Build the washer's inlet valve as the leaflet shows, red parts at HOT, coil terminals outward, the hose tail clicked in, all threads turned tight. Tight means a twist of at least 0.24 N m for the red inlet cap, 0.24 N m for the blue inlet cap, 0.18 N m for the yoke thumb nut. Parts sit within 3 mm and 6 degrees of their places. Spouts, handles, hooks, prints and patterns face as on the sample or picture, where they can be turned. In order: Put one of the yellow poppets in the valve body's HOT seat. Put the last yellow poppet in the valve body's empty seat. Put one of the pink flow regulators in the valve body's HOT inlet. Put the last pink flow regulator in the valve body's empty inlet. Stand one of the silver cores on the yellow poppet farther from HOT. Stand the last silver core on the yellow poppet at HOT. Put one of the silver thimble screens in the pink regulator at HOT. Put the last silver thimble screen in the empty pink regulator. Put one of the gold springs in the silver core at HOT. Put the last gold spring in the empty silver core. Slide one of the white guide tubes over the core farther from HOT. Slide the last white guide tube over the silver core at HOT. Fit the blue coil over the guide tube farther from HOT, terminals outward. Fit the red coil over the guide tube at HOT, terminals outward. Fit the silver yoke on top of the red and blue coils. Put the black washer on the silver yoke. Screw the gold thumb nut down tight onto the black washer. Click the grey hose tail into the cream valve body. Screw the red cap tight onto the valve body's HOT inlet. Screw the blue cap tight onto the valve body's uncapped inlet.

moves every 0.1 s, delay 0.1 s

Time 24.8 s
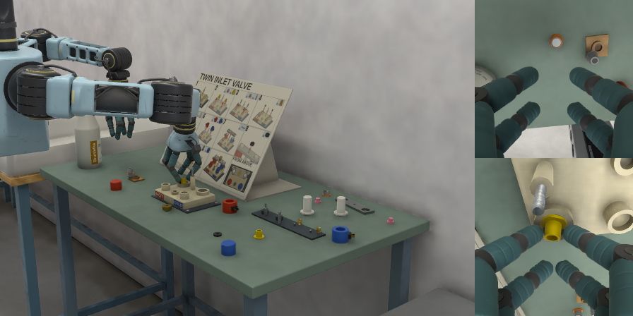C516 R460631682489597519414500449018t519482631i519517631m481511631r481490631e463565596 L411612727500600500551500414026t519521631i519479631m481479631r481521631e343550760

R499480499
R499480499
R499484499
R500490499
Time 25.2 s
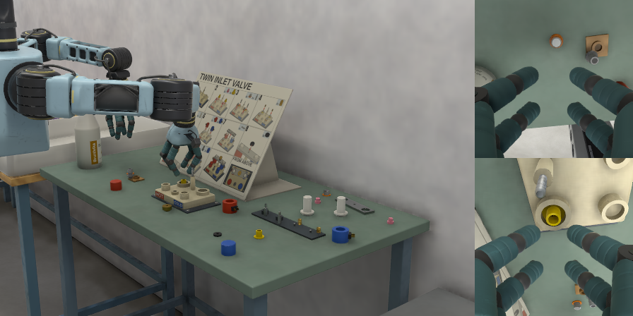C516 R460626682489597520414500449021t519481631i519519631m481518631r481482631e463563595 L411612727500600500551500414026t519521631i519479631m481479631r481521631e343550760

R500494500
hold
hold
hold
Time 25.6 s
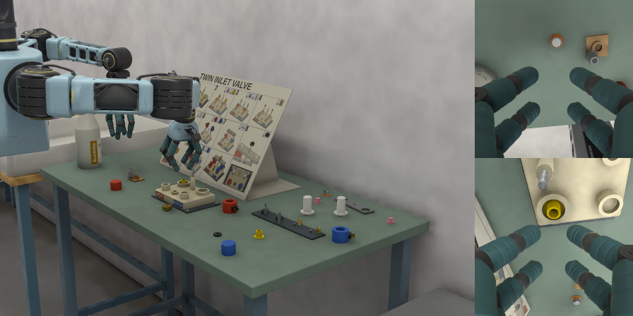C516 R460624682489597519414500449021t519481631i519519631m481518631r481481631e463562595 L411612727500600500551500414026t519521631i519479631m481479631r481521631e343550760

R499494498t500498500i500502500m500502500r500498500
R501489496500500499500
R507482487499500499500
R514478476498500499500
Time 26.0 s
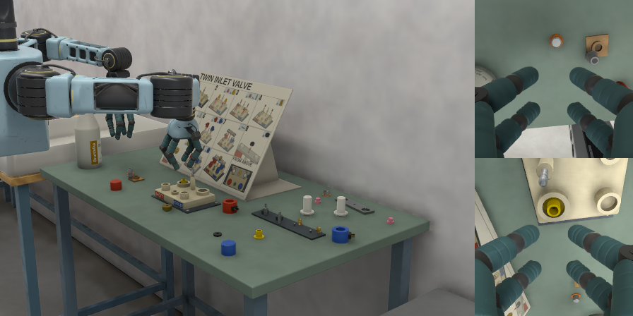C516 R460622682489597520414501449024t519480631i519520631m481520631r481480631e463561595 L411612727500600500551500414026t519521631i519479631m481479631r481521631e343550760

R524479461497500499500
R532483450497500498500
R537490442496500498500
R539495438496500498500
